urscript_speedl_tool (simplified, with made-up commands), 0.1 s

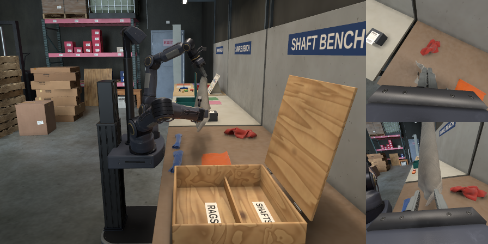R 97 360 1743, 8 18 98, 100 -1 -8, 36. L 142 139 1904, 48 86 19, 39 -1 -92, 2. Base. Camera 1374, 0 23 97, 100 1 0

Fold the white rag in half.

right: speedl(in_tool([0.000, 0.003, -0.013, 0.00, 0.00, 0.00]), a=5)
right: rq_move(172)
left: speedl(in_tool([-0.001, -0.008, 0.000, -0.21, 0.00, 0.38]), a=5)
left: rq_move(251)
set_base([0.000, 0.000, 0.00])
